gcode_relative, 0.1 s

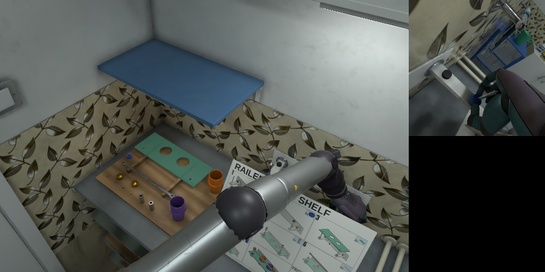R 706 -308 997, 0 0 -100, 17 -99 0, 9, tips 18 30 106, 18 63 108, 7 45 62, -10 43 56, -22 42 51. Base. Camera 24 -288 1834, 59 44 -68, 60 -80 0

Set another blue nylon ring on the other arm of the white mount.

G91 G1 X0.0 Y0.0 Z0.0 A0.0 B0.0 C0.0 S0.0
